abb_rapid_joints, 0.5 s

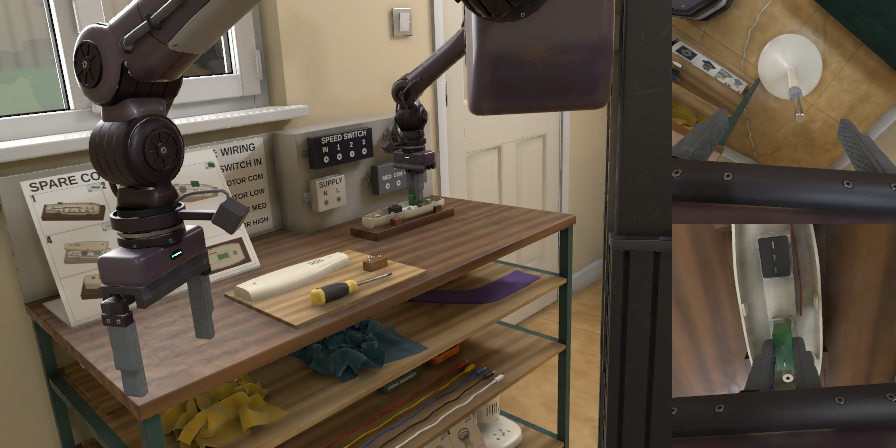R joints 85 79 -122 68 -55 12 24, 372 -613 823, 0 0 -100, 86 -51 0, 17. L joints -34 102 9 101 -63 5 107, 382 481 913, 0 0 -100, 0 100 0, 110. Torso joints 778. Base. Camera 17 939 1182, 34 -90 -26, -94 -33 -8
T_ROB_R: MoveAbsJ [84.9,78.6,-121.5,67.6,-55.1,12.2,23.6], vmax, fine, tool0;
T_ROB_R: g_MoveTo 16.7;
T_ROB_L: MoveAbsJ [-33.8,102.3,9.1,100.9,-63.3,5.4,106.8], vmax, fine, tool0;
T_ROB_L: g_MoveTo 110.0;
Set_torso [777.7];
Set_base [0.0,0.0,0.0];

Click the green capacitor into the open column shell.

T_ROB_R: MoveAbsJ [82.3,76.9,-121.9,65.8,-52.5,13.5,24.5], vmax, fine, tool0;
T_ROB_R: g_MoveTo 0.5;
T_ROB_L: MoveAbsJ [-34.2,102.6,9.4,101.0,-63.1,5.6,107.1], vmax, fine, tool0;
Set_base [-0.1,-0.2,0.0];
